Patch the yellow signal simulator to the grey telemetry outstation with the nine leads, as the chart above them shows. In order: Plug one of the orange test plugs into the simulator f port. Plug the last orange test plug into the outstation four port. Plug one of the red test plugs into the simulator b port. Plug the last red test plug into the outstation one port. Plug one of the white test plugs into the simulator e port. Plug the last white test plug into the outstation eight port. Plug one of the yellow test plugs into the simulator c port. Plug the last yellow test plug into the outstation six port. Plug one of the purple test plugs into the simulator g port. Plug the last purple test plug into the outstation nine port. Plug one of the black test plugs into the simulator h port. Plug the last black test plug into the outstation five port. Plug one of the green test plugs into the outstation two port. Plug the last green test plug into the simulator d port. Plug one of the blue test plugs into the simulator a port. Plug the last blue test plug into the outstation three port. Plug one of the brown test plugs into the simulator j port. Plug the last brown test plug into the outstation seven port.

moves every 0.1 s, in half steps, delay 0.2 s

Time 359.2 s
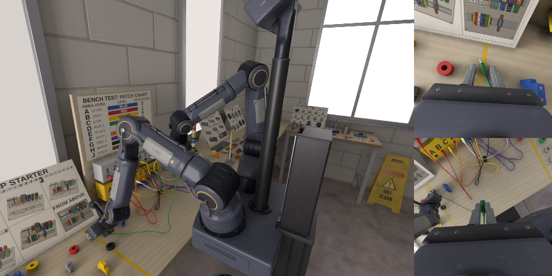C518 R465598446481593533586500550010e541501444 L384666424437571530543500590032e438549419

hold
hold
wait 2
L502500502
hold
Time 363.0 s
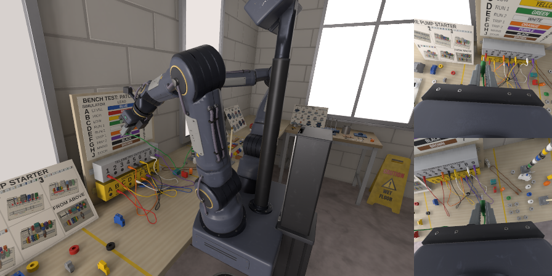C518 R482562522462588527559501581010e582503499 L424561452440572535551500586011e490500361

R511498569503492504500 L548498546500502500500
R506496548503494504500 L534498532500502500500
R506498533502496502500 L525498521
R504498516 L513500510
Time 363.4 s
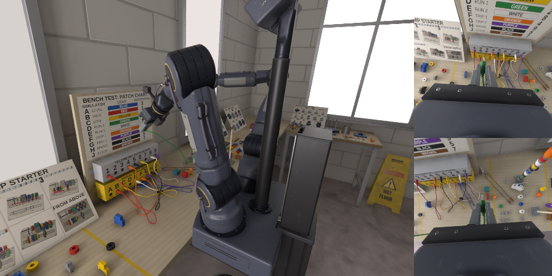C518 R484562537458587526553501585010e583504500 L434561462440572536552500586011e487499367

hold
hold
L501498496
hold
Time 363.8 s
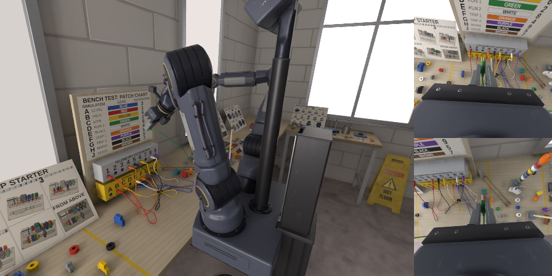C518 R484562540457587526552500585010e583504500 L436561464440571536552500585011e486499369

hold
R501498496 L501498496
R501498494 L501500494
hold
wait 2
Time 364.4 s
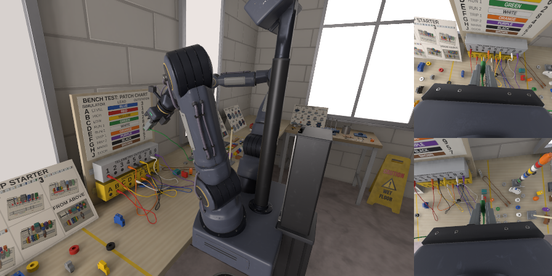C518 R484562540457587526553500585010e583504500 L436561464440572536552500585011e487499368

B504502500
B515506500
B529513500
L490502499 B540518500
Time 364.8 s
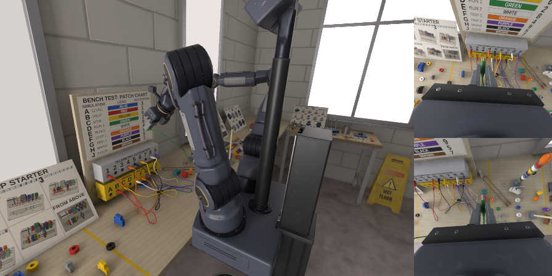C518 R482562540457586526552501585010e580504500 L435561464440571536552500586011e484499369

B546520500
R494500499 B544519500
B537516500
B523510500
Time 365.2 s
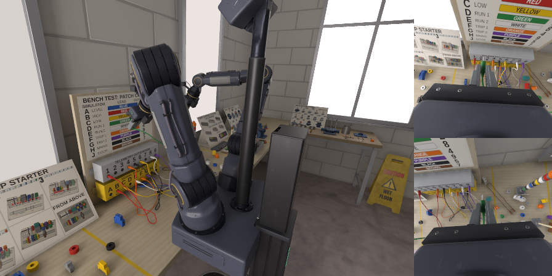C518 R458563543458587526553500585010e560504503 L410561467440572536552500586011e464499371

hold
hold
hold
hold
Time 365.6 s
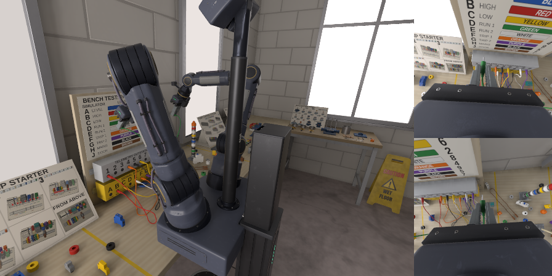C518 R455562543457587526552500585010e555505504 L408561467440571536552500585011e458499371

hold
hold
hold
hold
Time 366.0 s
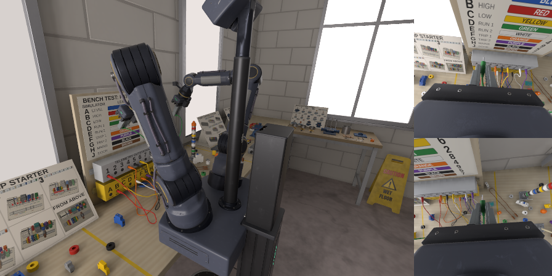C518 R455562544457587526552500585010e554504504 L407561468440572536552500586011e458499372

hold
hold
hold
R501498496 L502502500
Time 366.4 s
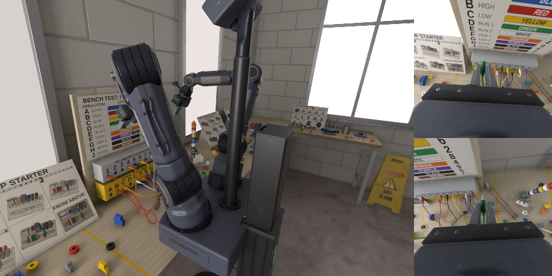C518 R455562544457587526552500585010e554504504 L407561468440572536552500586011e458499372

R497506490 L507522505
R492514483 L512544513
R487520476 L515568522
R484524470 L520586528
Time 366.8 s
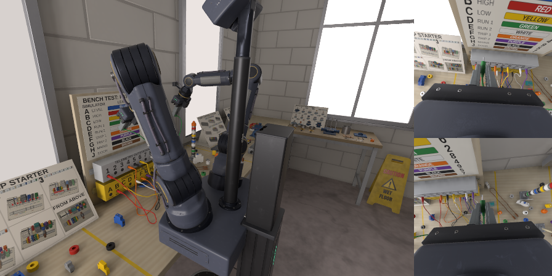C518 R454564542457587526553500585010e552503502 L408566469440571536552500586011e456499375

R483528466 L522596529500502500500
R484526468 L520594528
R486524470 L518598526
R489520475 L513596523
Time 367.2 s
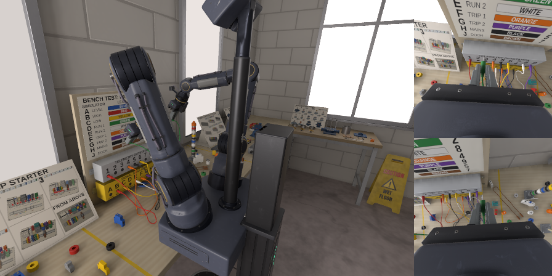C518 R449571535457587526553500585010e548500498 L412589477440571536552501585011e450500390

R491516479 L509600519
R494510485 L506600515
R499504490 L501600510
R499502494 L495600509
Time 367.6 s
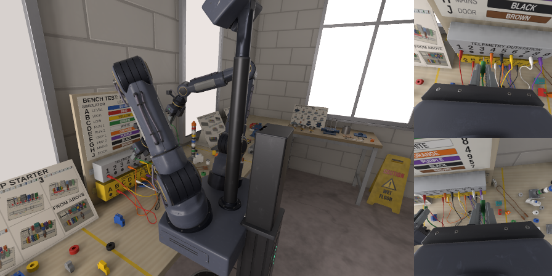C518 R447574531457587526553500585010e544499495 L414612481440572536552501585011e443507410

L493598509
L492598513
L491592525
L491582536
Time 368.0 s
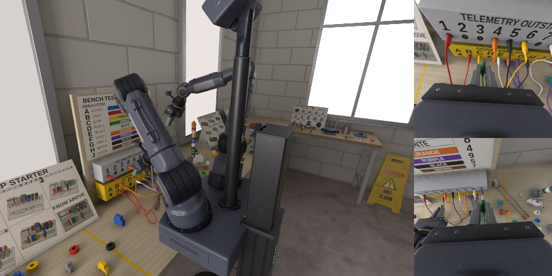C518 R447575531457587526552500585010e543499495 L412634484440572536552500585011e434521427

L489568536
L488556532
L489540522
L491528509
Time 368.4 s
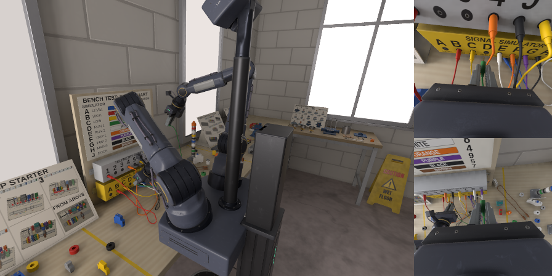C518 R447575531457587526552500585010e544499495 L410648492440572536552500585011e429536439

L494514503
hold
hold
hold
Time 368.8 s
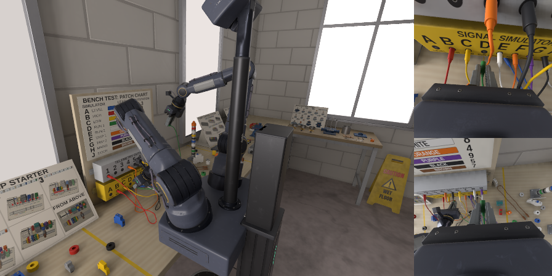C518 R447575531457587526552500585010e544499495 L408652493440572536552500585011e427540441

hold
hold
hold
L494498503500502498500
L489498506
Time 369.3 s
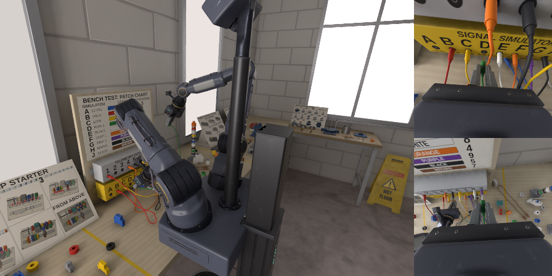C518 R447575531457587526552500585010e544499495 L408652493441572537553500585011e427540441

L487500506
L491500505
L492498503
L492498503
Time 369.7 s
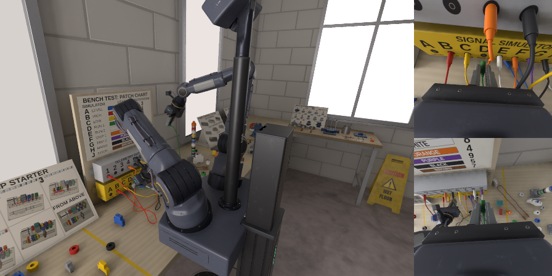C518 R447575531457587526552500585010e544499495 L406652495441572537553500585011e426540440

L490498503
L492500503e503500504
L494500503
hold
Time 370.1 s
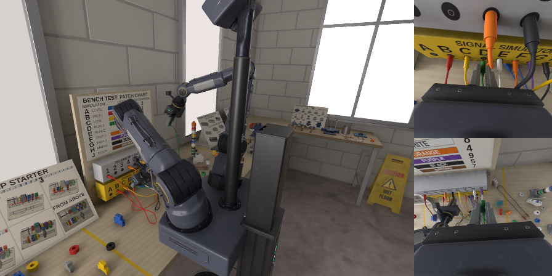C518 R447574531457587526552500585010e543499495 L404652496441572537553500585011e427540440

hold
R502498498
L498500500
L492500503
L487500508
L483498510
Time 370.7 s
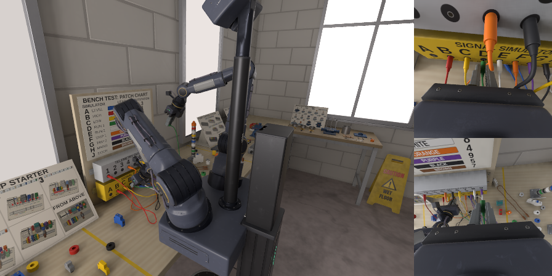C518 R447575531457587526552500585010e543499495 L404652496441572537553500585011e427540440

L479498511
L477498513
L476498513
hold
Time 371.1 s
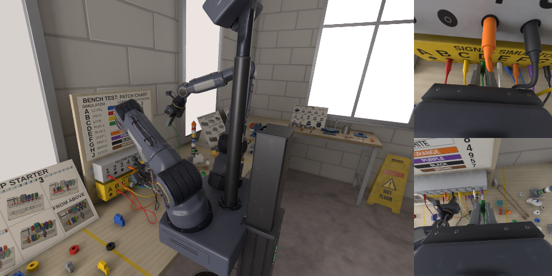C518 R447574531457586526552500585010e543498495 L402652497442573536553501585011e427540440

hold
L487498506
L496498501
L498498500
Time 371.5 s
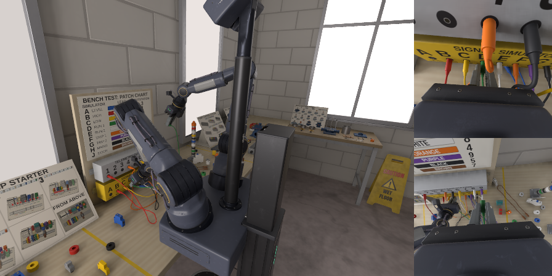C518 R447575531457587526552500585010e543498494 L402652497442573536553501585011e427540440

hold
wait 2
L502498498500500500500
hold
hold
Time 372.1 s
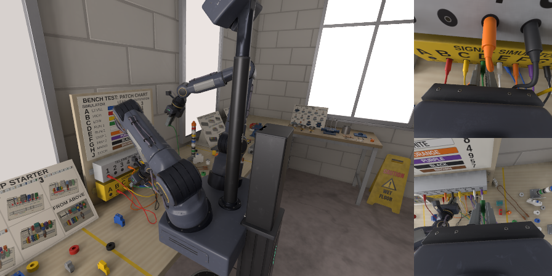C518 R447575531457587526552500585010e543499495 L402652497441572537553501585011e426540440

hold
L502498498500500500510
L502498498500500500509
hold
hold
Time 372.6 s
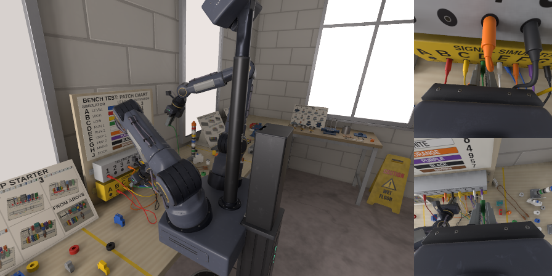C518 R447575531457587526552500585010e544499495 L402652497441572537553501585015e426540440

L502494498
L511480491502500498500
L524458483
L532430480
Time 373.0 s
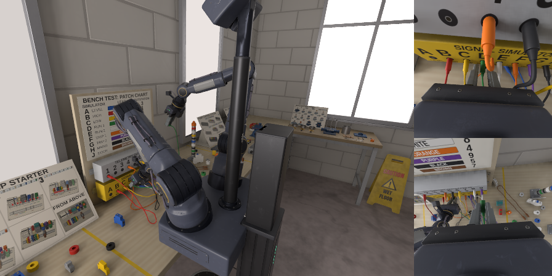C518 R447575531457587526552500585010e544499495 L404649496441572537553500585020e427539439

L532410480
L524398483
R499500492 L518396486498500500500e543422442
R487506476499500496500 L511398478498500498500e544426434
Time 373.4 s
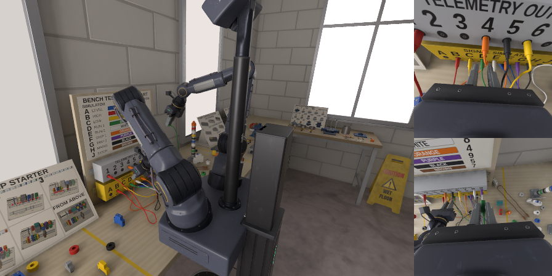C518 R447575531457587526552500585010e544499495 L410632493442572537553499585020e433523430

R474514453497500494500 L506400467497500496500e536434419
R457520431495500493500 L492424441495500493500
R444526414495500491500 L481446418492500489500
R442530409494500489500 L473472403492500485500
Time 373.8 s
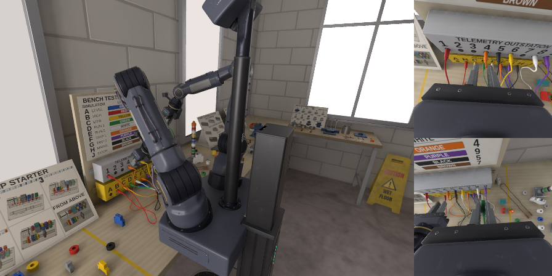C518 R441578522461589524553500585010e534496487 L411611485444575536554500584020e440509412

R442532409492500489500 L472488395490500485500
R444530410491500489500 L472496395490500485500
R446528412492500489500 L473496399490498483500
R444530409492500489500 L470496395488498483500
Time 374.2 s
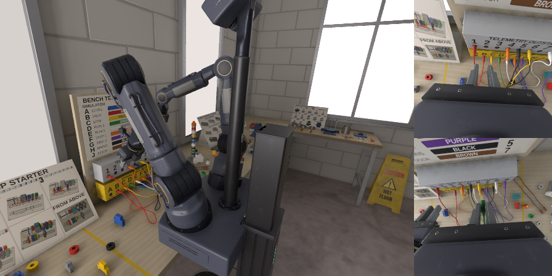C518 R428585503469593520553500585010e515497475 L404608463453583531554500584020e442503391

R442530409492500489500 L472496395488500485500
R444532414492500489500 L475496398490502485500
R445538420493500491500 L473496399490500483500
R445552437493500493500e425544463 L473496399490500483500
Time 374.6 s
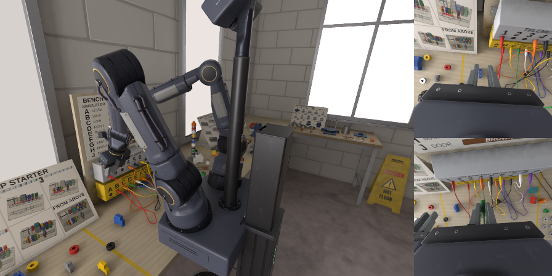C518 R413593480479597514553499585010e498502465 L397607437465591523553499585020e447502374

R446570459495500495500 L475494402490502485500
R454586484497498496500 L479494414490502487500
R465592509 L483496432491500489500
R476584519498500502500 L490496451493500493500
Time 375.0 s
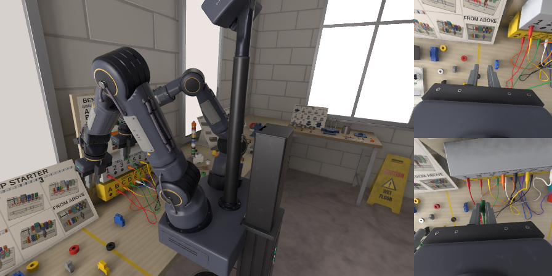C518 R402610473484598512553499585010e481513459 L391606417475595517553499585020e452502367

R486572516 L493496465495500495500
R493554509 L497496480
R497536504 L501498494
R500518502
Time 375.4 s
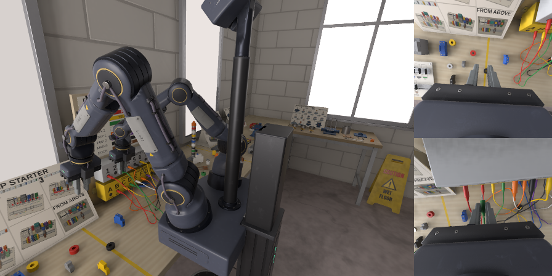C518 R398625475483598511553500585010e472521460 L389605410478597514553499585020e453502365

hold
hold
hold
hold
hold
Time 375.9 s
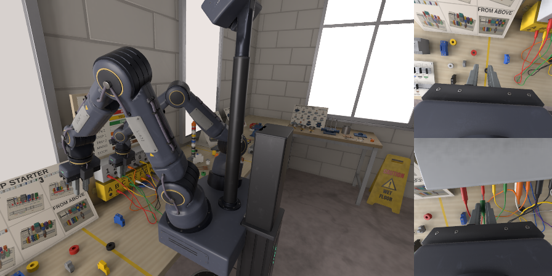C518 R398626476483598511553500585010e471522460 L389606410478597514553500585020e453502365

hold
hold
R502498502 L502498502
R503498504 L503498504
R505498505
R504498503 L504498503
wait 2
R502498500508500513500
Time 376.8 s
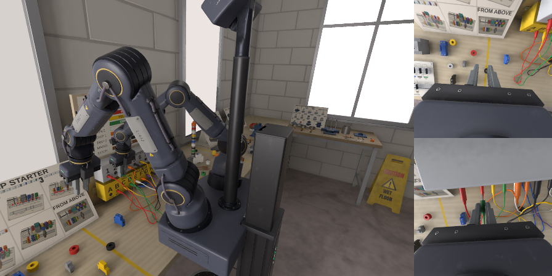C518 R398626476483598511553500585010e471522460 L389606411478597514553500585020e453502365

R502498500516500526500
R504496497518500528500
R502496498515500522500
R502496500508500513500
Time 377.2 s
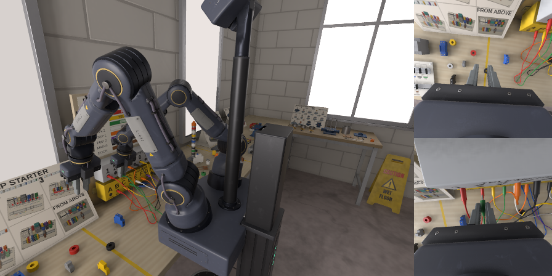C518 R398626476469593519553500585010e475520453 L389606411478597514553500585020e453502365

R502496502503500506500
R502498502
hold
hold
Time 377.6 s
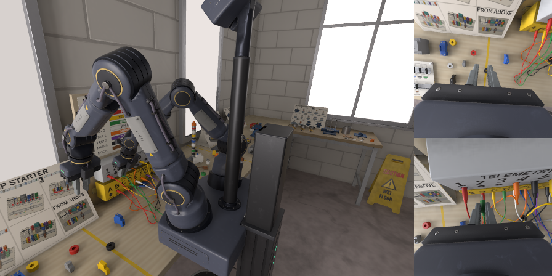C518 R398626476464590523553500585010e476520449 L389606411478597514553500585020e453502366

R497498504
R491496507500500502500
R491498509
R491498509
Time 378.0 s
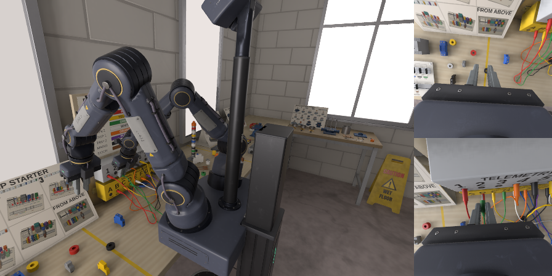C518 R397626477463590523553500585010e476521449 L389606411478597514553500585020e453502366

R493498507
R495498505
R495498505
R495498505
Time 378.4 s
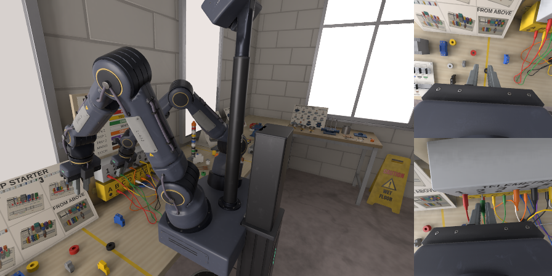C518 R394626478463590523553500585010e474522451 L389606411478597514553500585020e453502365

R497498504
hold
hold
R493496507
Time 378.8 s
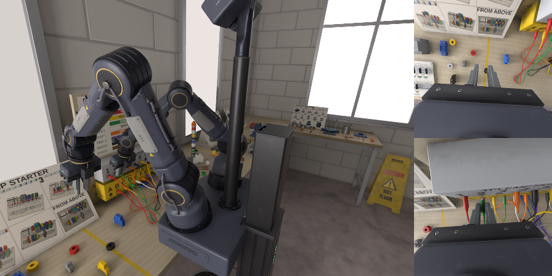C518 R394626478464590523553500585010e474522451 L389606411478597514553500585020e453502365

R489496509
R487496512
R483496512
R482496514
